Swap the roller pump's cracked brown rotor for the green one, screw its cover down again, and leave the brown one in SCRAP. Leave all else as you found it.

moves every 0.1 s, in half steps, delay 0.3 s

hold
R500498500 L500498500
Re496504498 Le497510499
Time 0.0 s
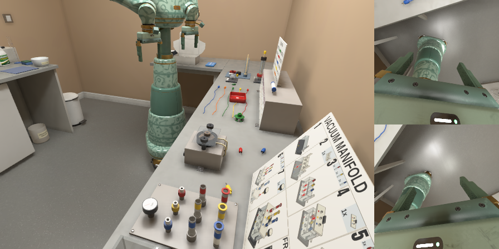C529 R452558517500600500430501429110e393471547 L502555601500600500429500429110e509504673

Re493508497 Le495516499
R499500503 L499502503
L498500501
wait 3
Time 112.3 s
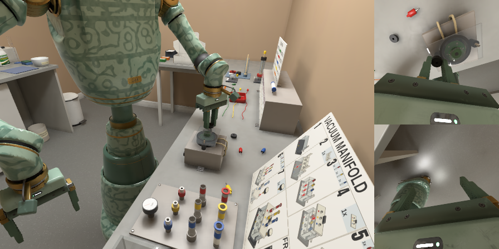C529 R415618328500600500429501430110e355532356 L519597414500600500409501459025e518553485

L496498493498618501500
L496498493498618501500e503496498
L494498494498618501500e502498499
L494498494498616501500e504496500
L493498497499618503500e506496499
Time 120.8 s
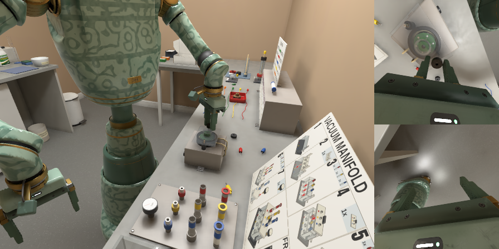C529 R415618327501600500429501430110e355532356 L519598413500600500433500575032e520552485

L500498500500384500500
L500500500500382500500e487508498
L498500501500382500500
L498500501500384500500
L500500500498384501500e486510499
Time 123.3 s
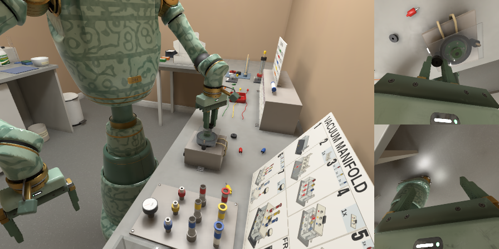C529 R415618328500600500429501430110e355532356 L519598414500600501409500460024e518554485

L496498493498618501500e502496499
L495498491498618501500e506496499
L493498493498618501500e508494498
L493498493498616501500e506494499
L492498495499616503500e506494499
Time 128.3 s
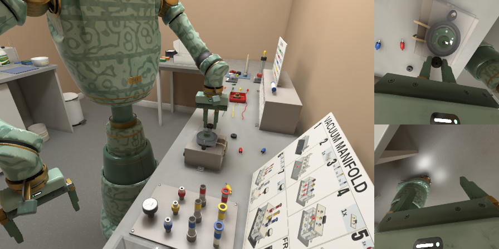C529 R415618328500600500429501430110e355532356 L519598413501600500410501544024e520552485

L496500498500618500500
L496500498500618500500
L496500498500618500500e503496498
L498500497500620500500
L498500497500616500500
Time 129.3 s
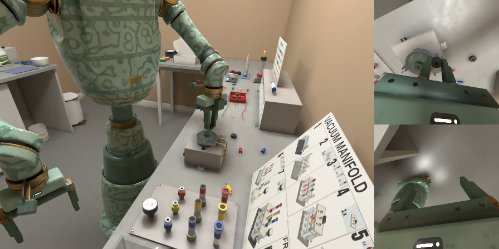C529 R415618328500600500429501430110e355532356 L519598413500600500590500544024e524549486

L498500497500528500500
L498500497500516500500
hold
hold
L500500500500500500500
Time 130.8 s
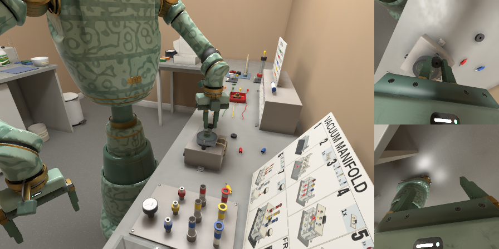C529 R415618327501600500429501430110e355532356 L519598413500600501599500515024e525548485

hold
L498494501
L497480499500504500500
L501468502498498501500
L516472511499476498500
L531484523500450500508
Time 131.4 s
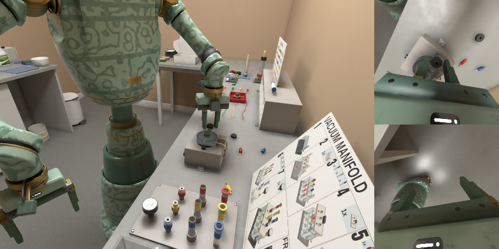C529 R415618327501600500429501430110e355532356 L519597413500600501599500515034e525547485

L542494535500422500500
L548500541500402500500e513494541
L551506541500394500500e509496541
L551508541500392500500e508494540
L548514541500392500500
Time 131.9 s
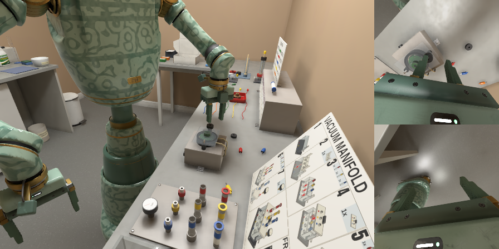C529 R415618327501600500429501430110e355532356 L527592419501600500582500557042e530544493

L547520539500392500500
L545528536500392500500
L541536533500392500500
L534544529500392500500e487514517
L528552523500392500500e480520510
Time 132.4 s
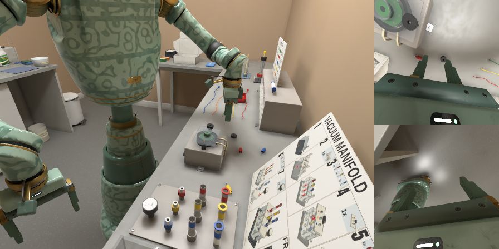C529 R415618327501600500429501430110e355532356 L541596430500600500492500600042e531543503

L519558516500392500500e478522502
L513558511499400498500e477524497
L506548506499426498500
L502536503500456500500
L500518500500480500500
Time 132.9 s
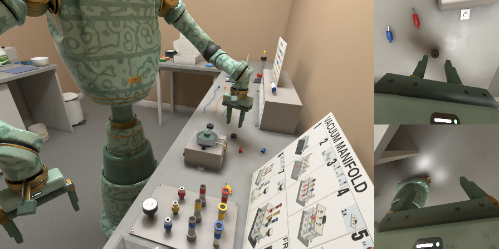C529 R415618327501600500429501430110e355532356 L549611436500600500410500543042e526548505

hold
hold
hold
hold
L500512500
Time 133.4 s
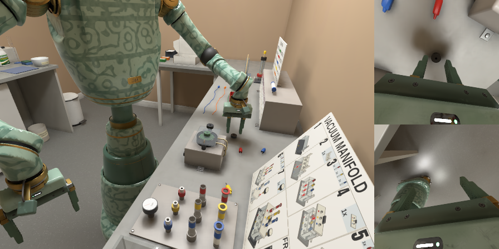C529 R415618327501600500429501430110e355532356 L549617436500600500401500515042e524550504

L500524500
L500526500
L500520500
L500510500
hold
hold
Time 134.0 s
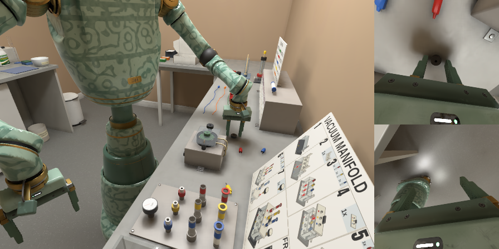C529 R415618327501600500429501430110e355532356 L549622436500600500401500515042e523551502

L500498500500500500479
hold
hold
L500500500500500500494
hold
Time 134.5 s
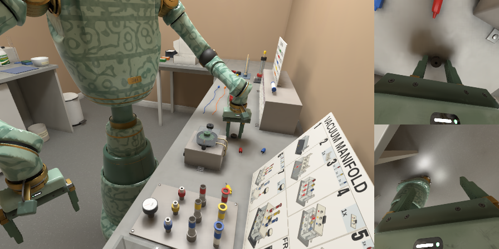C529 R415618327501600500429501430110e355532356 L549623436500600500401500515025e523551502

hold
L500478500500498500500
L496452498500488500500
L488426488500456500500
L480408475500422500500
L465412458501406502500
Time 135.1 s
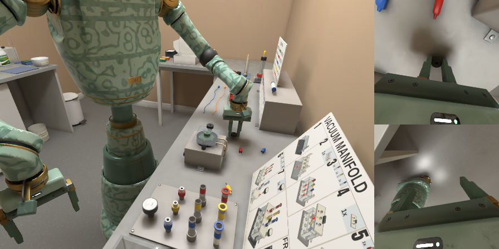C529 R415618327500600500429501430110e355532356 L549617436500600500401500511025e524550503

L453424442501402502500
L443442429501402502500
L436458422500402500500
L433470417500400500500
L432480415498400501500e472502416
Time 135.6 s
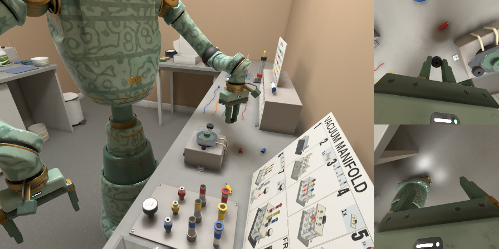C529 R415618327500600500429501430110e355532356 L537595421500600500433501426025e526548494

L430488416498400501500e463504417
L430494416498402501500e460500419
L437502424500412500500e458498427
L447508436499428498500
L466516460497456499500
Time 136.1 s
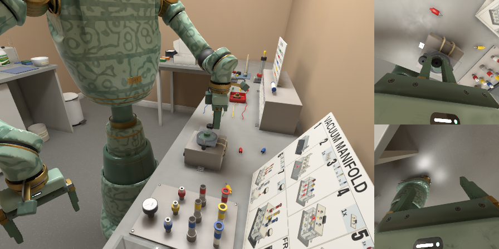C529 R415618327500600500429501430110e355532356 L520591400500600501512501401025e518548471

L486518481497482499500
L497512495
hold
hold
hold
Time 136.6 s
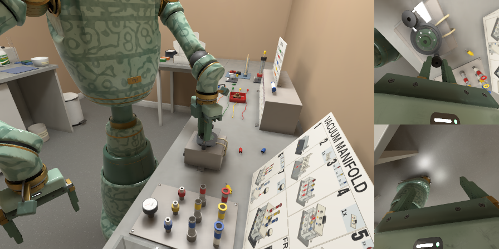C529 R415618327500600500429501430110e355532356 L511595390501600500546500411025e511548462

L502500503
L503502505501498502500
L502504503
L501506502
L501508502
L498508501
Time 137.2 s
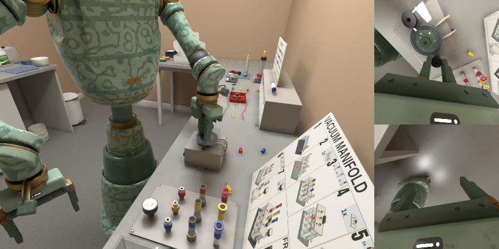C529 R415618327501600500429501430110e355532356 L512595390500600501547500412025e511548462

L498506501
hold
hold
L500502500500550500500
L500502500498600501500
L501502497498616501500
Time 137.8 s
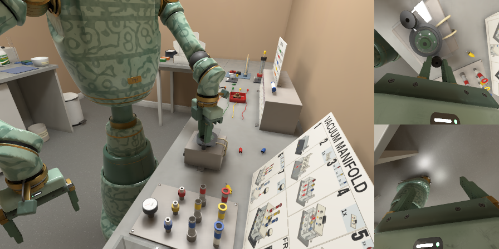C529 R415618328501600500429501430110e355532356 L512597390500600500547500412024e511548463

L501502497500618500500
L501502497498618501500
L500502496498618501500
L500502496498618501500
L499502494498618501500
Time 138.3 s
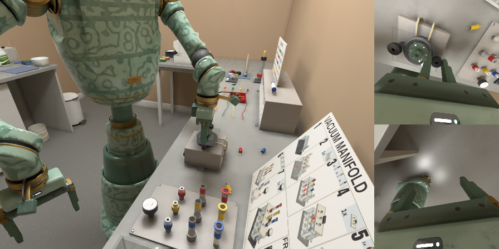C529 R415618328501600500429501430110e355532356 L512597390500600501457500410024e515546463

L499502494498618501500
L499502494498618501500
L496502493498618501500
L496502493498618501500
L494502494497618502500
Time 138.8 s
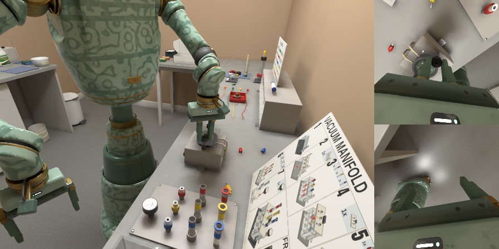C529 R415618328501600500429501430110e355532356 L512597390500600501400500499024e517543462

L494502494497618502500
L492502495498618501500
L493502497498618501500
L493502497498618501500
L492502498499618503500
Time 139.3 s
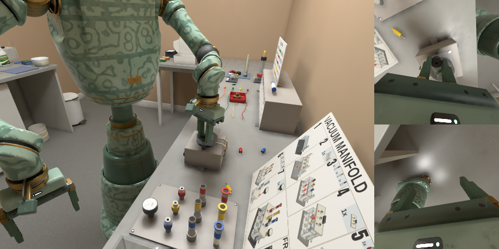C529 R415618328500600500429501430110e355532356 L512597390501600501456500590024e519542462

L493502500499618503500
L493502500499618503500
L494502501499618503500
L496502500499618503500e499504503
L496502500499618503500
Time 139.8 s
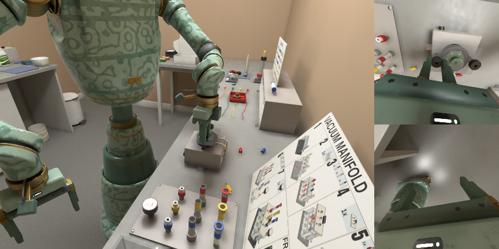C529 R415618327500600500429501430110e355532356 L512597390501600501561499579024e521540462

L497502502499612503500
L497502502499580503500
L497502502501536502510
L497502499501470502508
L498500497500412500500
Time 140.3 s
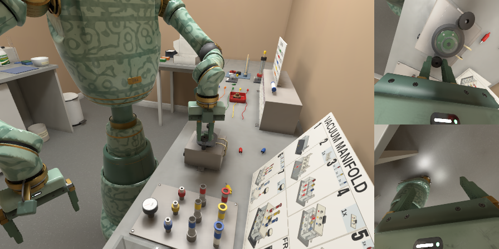C529 R415618327500600500429501430110e355532356 L512597390501600500599499485024e521540463

L499498498500388500500
L500498500500384500500
L500500500500384500500
L500500500500384500500
L498498501500384500500
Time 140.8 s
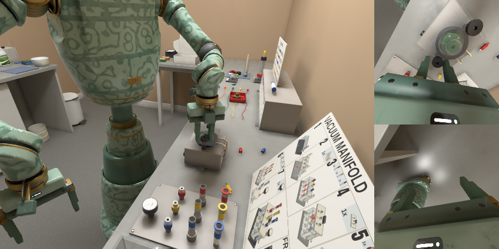C529 R415618327501600500429501430110e355532356 L512597390500600500591500542032e521540462

L498498501500384500500e491508501
L500500500500384500500
L500500500500384500500
L499500503503382501500
L499500503503384501500
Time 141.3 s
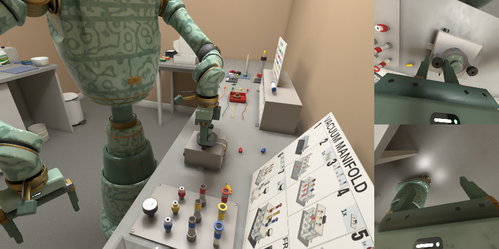C529 R415618327501600500429501430110e355532356 L512597390500600500502500600032e519542462

L500500500500384500500
L500498500500384500500
L500498500500384500500
L500500500500382500500
L498500501500382500500e486512499
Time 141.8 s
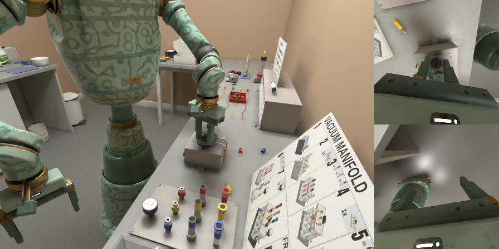C529 R415618327501600500429501430110e355532356 L512597390500600500406500535032e518543463

L498500501502384499500
L500498500500384500500
L500498500500384500500
L499500503500384500500
L499500503500384500500
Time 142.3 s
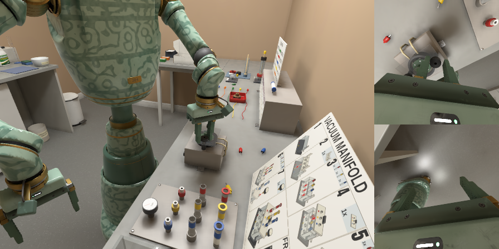C529 R415618327501600500429501430110e355532356 L512597390500600500420500440032e515545463

L500498500500384500500
L500500500500390500500
L500500500500422500500
L498498501500466500488
L498500501500532500500
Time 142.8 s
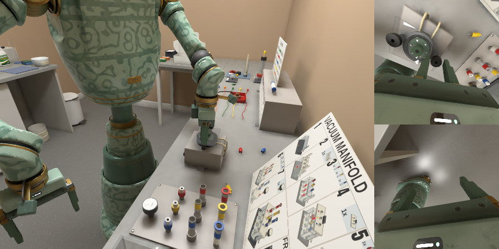C529 R415618327501600500429501430110e355532356 L512597390500600500519500402032e512548463

L500500500500590500500
L502500499500614500500
L502500499500618500500
L501500497498618501494
L502500496498618501500
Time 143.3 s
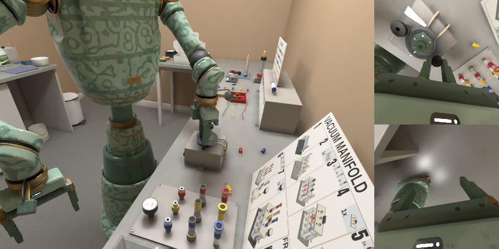C529 R415618328501600500429501430110e355532356 L511597390500600500500500400024e513547463

L501500495498618501500
L501500495498618501500
L499500494498616501500
L499500494498616501500
L498500492498618501500
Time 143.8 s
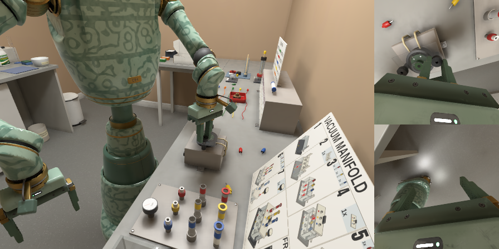C529 R415618328501600500429501430110e355532356 L512597391500600501410500456024e516544463

L496500493498620501500
L496500493497618502500
L494500494498618504500
L494500494499618503500
L492500495498618501500
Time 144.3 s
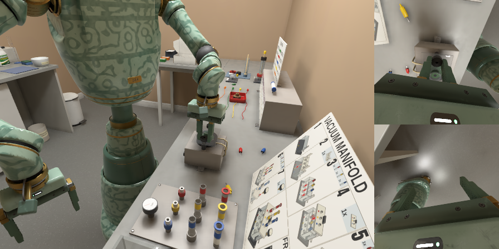C529 R415618328500600500429501430110e355532356 L513597391501600501421500562024e519542463

L492500495499618503500
L491500496499618503500
L492500498499618503500
L492500498499618503500
L493500500499618503500e498502501
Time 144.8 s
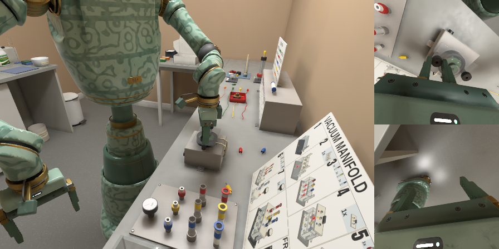C529 R415618327500600500429501430110e355532356 L513597390501600501521499598024e520540462

L494500501499618503500
L494500501499618503500
L495500503501612502500
L497500502501580502500
L497500502501542502500
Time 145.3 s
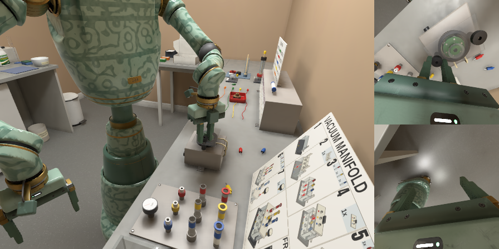C529 R415618327500600500429501430110e355532356 L512597390501600500597500524024e521540462

L499500503500518500500
hold
L499500503
hold
L499500503500492500510
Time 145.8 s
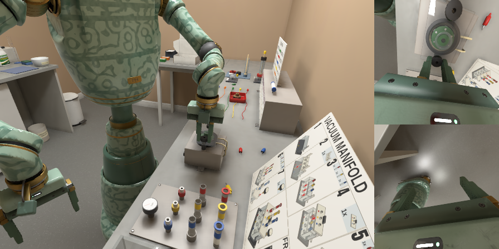C529 R415618327500600500429501430110e355532356 L512597390500600500596500473024e521539462

L499500503501450502508
L499500503501406502500
L498498501500388500500
L498498501500384500500
L500500500502382499500
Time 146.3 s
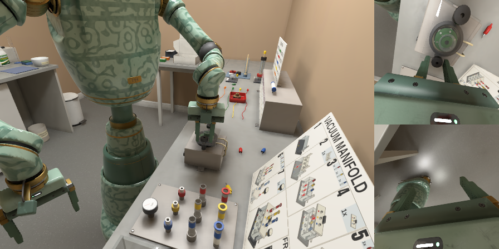C529 R415618327501600500429501430110e355532356 L512597390500600500600500510032e521540462

L500500500502384499500
L498500501500384500500
L498498501500384500500e492510502
L500498500500384500500
L500500500500384500500
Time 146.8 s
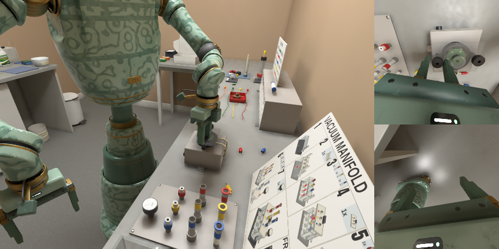C529 R415618327501600500429501430110e355532356 L512597390500600500535500594032e520541462

L501500502502382499500
L501500502503384501500
L498500501500384500500
L498498501500384500500
L500498500500384500500
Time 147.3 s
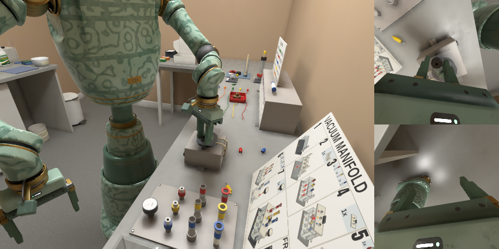C529 R415618327501600500429501430110e355532356 L512597390500600501431500572032e518542462

L500500500500384500500
L498500501500384500500
L498500501500384500500
L500498500500382500500e486512499
L500498500500384500500
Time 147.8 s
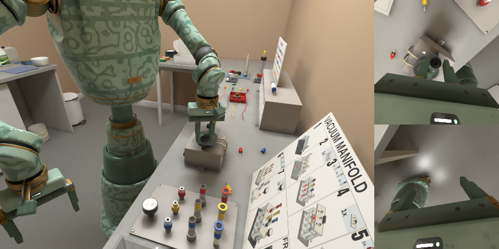C529 R415618327501600500429501430110e355532356 L512597390500600500405500470032e517544463

L498500501500384500500
L500500500500384500500
L500498500500384500500
L499500503500390500500
L499500503500422500500
